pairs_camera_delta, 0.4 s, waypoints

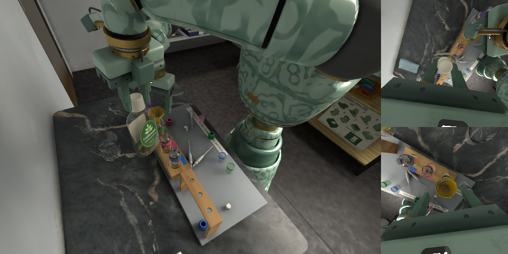R -111 -67 618, -6 69 72, -94 -29 20, 74. L -116 -57 404, -13 62 78, 71 -49 51, 33. Base. Camera 607, 6 -67 -74

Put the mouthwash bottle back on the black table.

R: position x=-3 y=-1 z=+0 rotation rx=+1.5 ry=+0.3 rz=+0.2 | L: position x=-38 y=+31 z=+2 rotation rx=+0.4 ry=-13.0 rz=-11.2 grip=-10
